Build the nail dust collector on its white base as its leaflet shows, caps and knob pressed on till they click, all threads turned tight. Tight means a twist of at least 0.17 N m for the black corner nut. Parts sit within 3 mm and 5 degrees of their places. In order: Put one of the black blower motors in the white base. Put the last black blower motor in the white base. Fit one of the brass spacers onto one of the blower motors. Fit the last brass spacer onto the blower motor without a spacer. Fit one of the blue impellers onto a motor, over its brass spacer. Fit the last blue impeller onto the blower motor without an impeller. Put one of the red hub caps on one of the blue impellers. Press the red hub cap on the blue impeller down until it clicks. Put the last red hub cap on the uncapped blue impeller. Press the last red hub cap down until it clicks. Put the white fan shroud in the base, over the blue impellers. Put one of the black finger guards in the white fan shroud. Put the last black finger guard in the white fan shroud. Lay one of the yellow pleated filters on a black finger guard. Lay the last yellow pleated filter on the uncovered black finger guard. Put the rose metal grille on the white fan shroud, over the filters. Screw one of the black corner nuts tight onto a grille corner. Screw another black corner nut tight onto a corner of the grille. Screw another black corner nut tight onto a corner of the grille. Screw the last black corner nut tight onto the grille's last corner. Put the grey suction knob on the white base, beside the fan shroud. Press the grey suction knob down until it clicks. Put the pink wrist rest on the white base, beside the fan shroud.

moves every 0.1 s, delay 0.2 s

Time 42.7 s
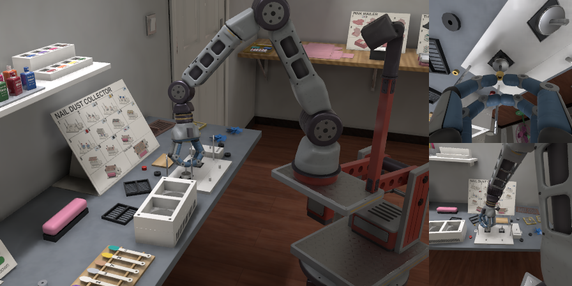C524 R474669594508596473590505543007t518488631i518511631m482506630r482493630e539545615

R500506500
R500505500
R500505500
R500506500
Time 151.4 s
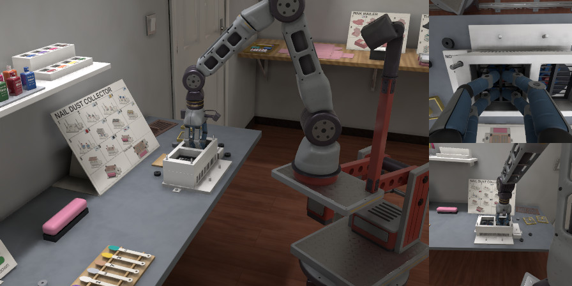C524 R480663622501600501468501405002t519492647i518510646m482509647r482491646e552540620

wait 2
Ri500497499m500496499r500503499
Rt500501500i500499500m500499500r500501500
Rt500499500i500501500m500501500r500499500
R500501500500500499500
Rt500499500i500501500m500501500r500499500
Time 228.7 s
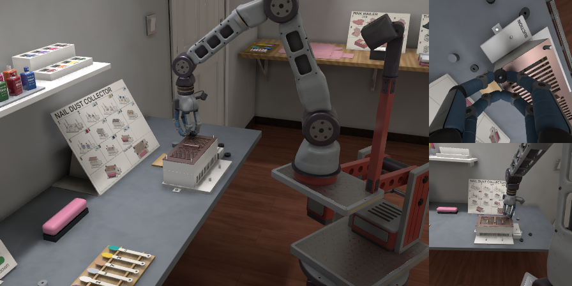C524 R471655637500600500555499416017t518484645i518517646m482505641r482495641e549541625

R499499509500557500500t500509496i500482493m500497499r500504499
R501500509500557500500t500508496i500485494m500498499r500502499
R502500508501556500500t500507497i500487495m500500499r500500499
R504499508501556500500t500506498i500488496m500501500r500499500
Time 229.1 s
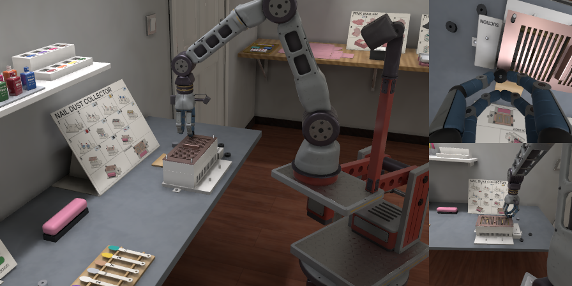C524 R470655640500600500480500402018t518483646i518517646m482506642r482494642e549542626

R505499507500557500500t500509497i500485494m500497499r500503499
R507500506500557500500t500512495i500482492m500494497r500507497
R508500504500557500500m500493497
R508499503500554500500t500514495i500481493m500492497r500508497
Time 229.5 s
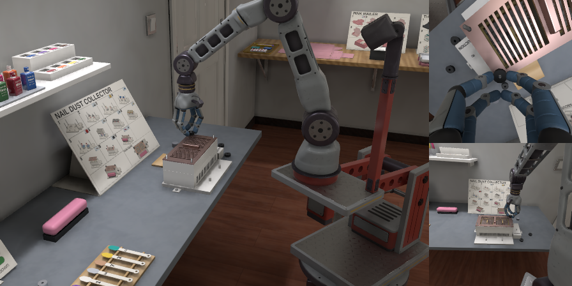C524 R472655643500600500417500445018t518482646i518517646m482507642r482493642e550541627

R507499501500545500500
R505499501500532499500r500507497
R503500500500517499500t500512495i500483493m500495498r500505498
Rt500510497i500486495m500498500r500502500
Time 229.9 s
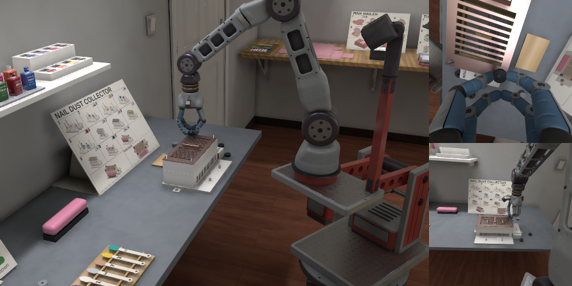C524 R475655644500600500400500509018t518483646i518516646m482506642r482494642e552540627

R500500500500501500500t500508497i500489496m500501500r500499500
Rt500507498i500491497m500502501r500498501
R500500501t500505498i500494498m500504501r500496501
Rt500512495i500485494m500495498r500505498
Rt500521490i500471486m500481490r500518490
R500500500500501500500t500529485i500461477m500472482r500528482
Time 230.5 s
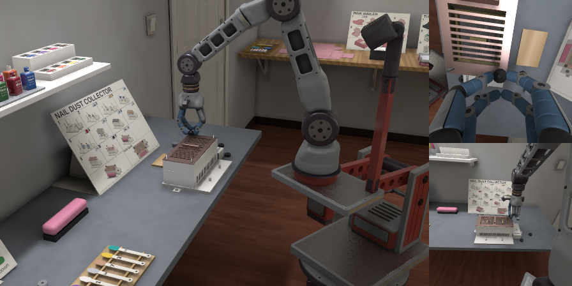C524 R476655644501600500402501519019t518482646i518517646m482508643r482492643e552540627

R500500500500502500500
R501500500500504500500t501529485i500461477m500474484r500526484
R501499500501507500500
R502499500501512500500
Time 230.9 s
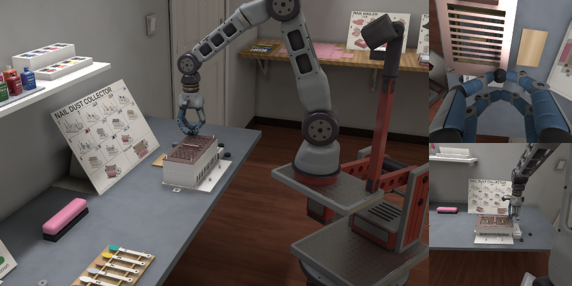C524 R476655644501600500402501520017t518483646i518516646m482505642r482495641e552540627

R502500500500517500500
R503500499500522500500
R504499498500527500500
R504499498500530500500
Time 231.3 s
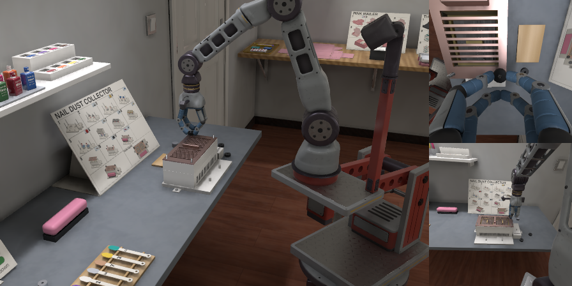C524 R476655644501600500406500535017t519483646i518516646m482505642r482495642e553540626

R504500497500531500500
R503500497500530500500
R503499497500530500500
R502499496500530500500
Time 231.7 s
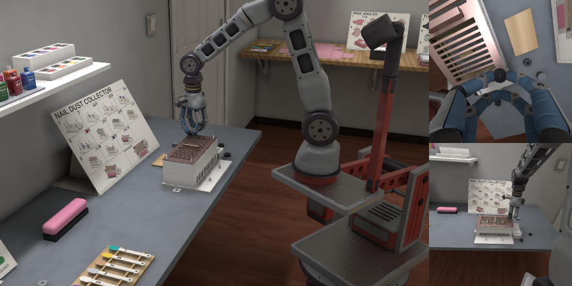C524 R478655643501600500426500568017t519483646i518516646m482505642r482495642e554540626

R502500496500531500500
R502500496500531500500
R501499496500531500500
R500499496500530500500
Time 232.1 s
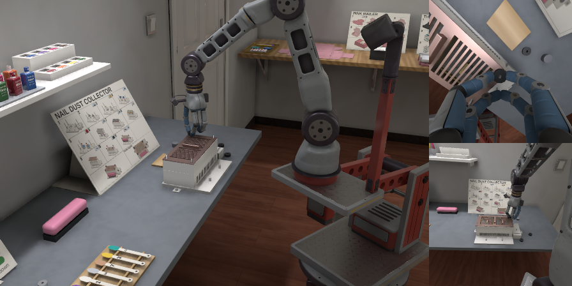C524 R479655641500600500460500592017t519483646i518516646m482505642r482495642e555539625

R500500496500530500500
R500500496501526500500
R500499497501519500500
R499499498500513500500
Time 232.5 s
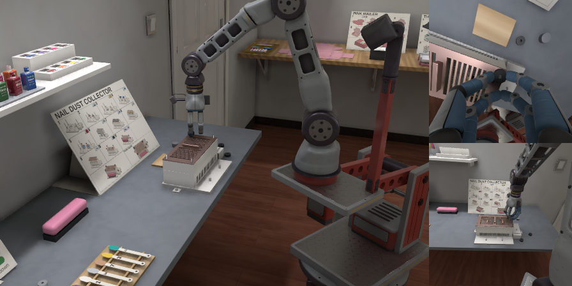C524 R479655639500600500500500600017t518483646i518516646m482505642r482495642e556539625

R499500499500511500500
R500500500500500500500
hold
hold
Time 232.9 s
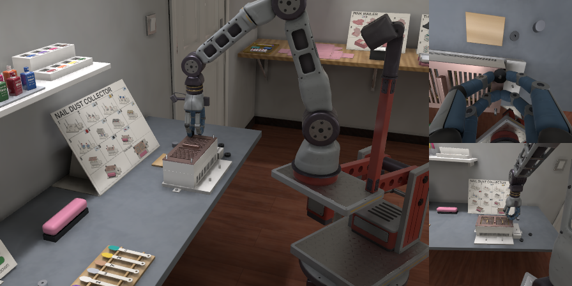C524 R479655638501600500522500598017t518483646i518516646m482505642r482495642e555539624

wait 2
R500500500500501500500
R500500500500504500500
R500500499500508500500
R500500499500508500500
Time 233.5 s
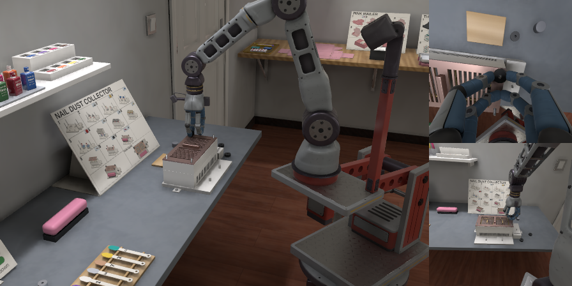C524 R479655639500600500518500598017t518484646i518516646m482505642r482495642e556539624

R500500499500507500500
hold
hold
hold
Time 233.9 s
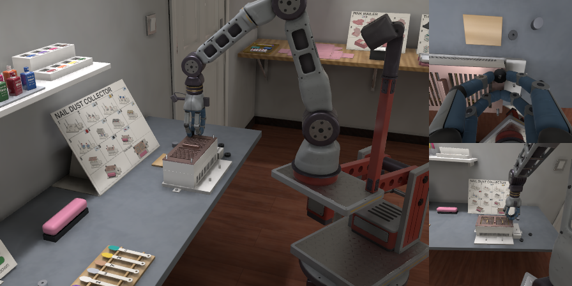C524 R479655638500600500527500596017t518484646i518516646m482505642r482495642e556539624

Rt500515494i500478491m500486493r500514493
Rt500501500i500499500m500499500r500501500
R500500500t500499500i500501500m500501500r500499500
hold
Rt500500499m500500499r500500499
Rt500500499i500500499m500500499r500500499
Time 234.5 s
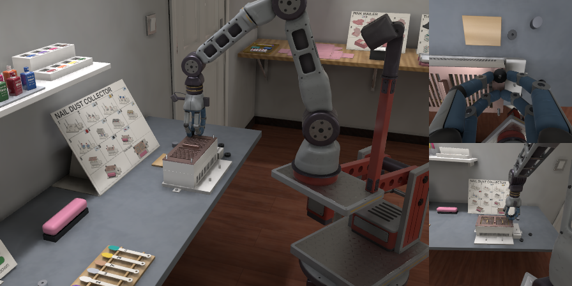C524 R479655638500600500528500596020t518482647i518518647m482507643r482493643e556539624

Rt501496499i500504499m500504500r500496500
Rt501493500i500507499m500512502r500488502
Ri500506501m500513504r500487504
Rt500498501i500503501m500511503r500489503
Rt500501501m500507502
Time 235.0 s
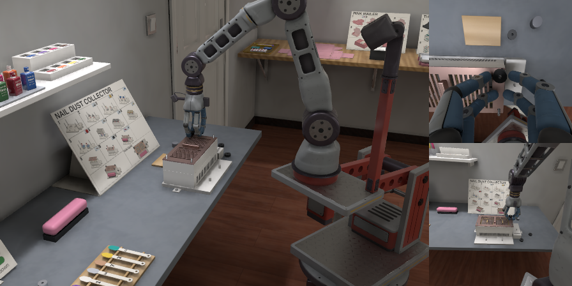C524 R479655638500600500528500596031t519476646i518523646m482514644r482486643e556539624

Ri500499500r500496501
hold
hold
R501493501500499500500t500501500m500501500
R503487504500496500500
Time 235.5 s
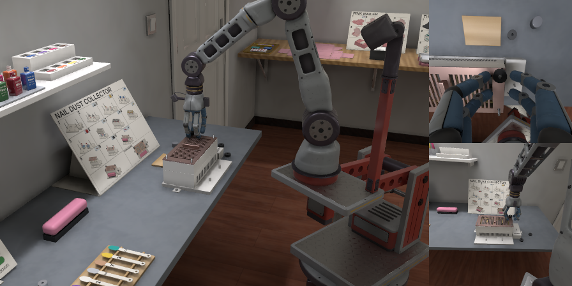C524 R479655638500600500528500596033t519476647i518524647m482523646r482477646e556539624

R509484512500487500500
R517487521500477500500
R524493530500468500500
R528501535500462500500
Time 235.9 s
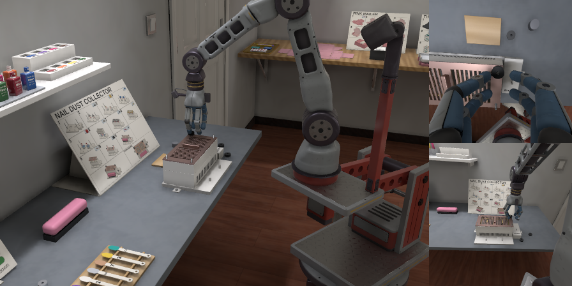C524 R480651640500600500521500598032t519476647i518524647m482524646r482476646e559538624

R530512537500459500500
R531520537500459500500
R529530536500460500500
R528536535501462500500
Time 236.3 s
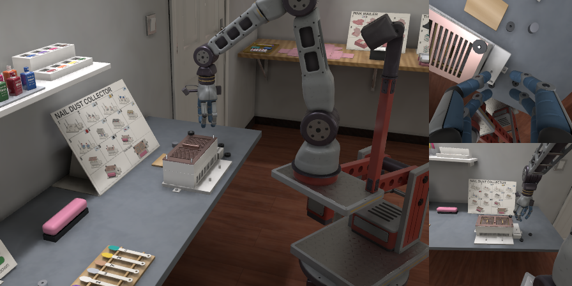C524 R491650653500600500473500596032t519477647i518524647m482524646r482476646e566536627

R524537530501467500500
R519533523501474500500
R512526515500483500500
R507519508500490500500
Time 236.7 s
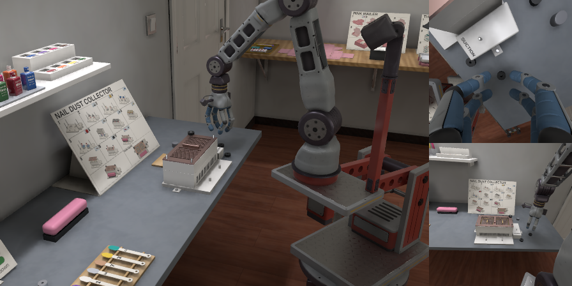C524 R502664667500600500429500570032t519477647i518524647m482524646r482476646e563538633

R503511503
hold
hold
hold
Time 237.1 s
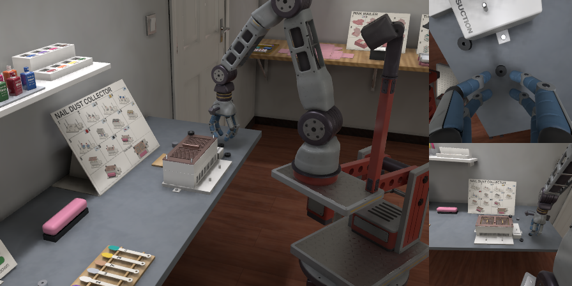C524 R506672671500600499418500557032t519477647i518524647m482524646r482476646e559539637

R500505500
R500510501
R500514501
R500514501
R500513500
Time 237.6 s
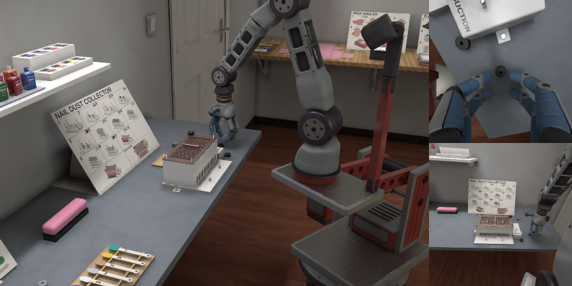C524 R506674671500600500418500557032t519477647i518524647m482524646r482476646e558540638

R500511500
R500506500
R500503500
hold
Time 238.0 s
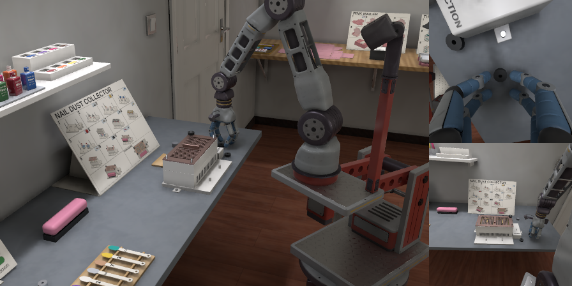C524 R506679671500600500418500557032t519477647i518524647m482524646r482476646e554542640

hold
Rt500504500i500496500m500497500r500503500
Rt500505500i500495500m500495500r500505500
Rt500505500i500495500
Rt500505500i500495500m500495500r500505500
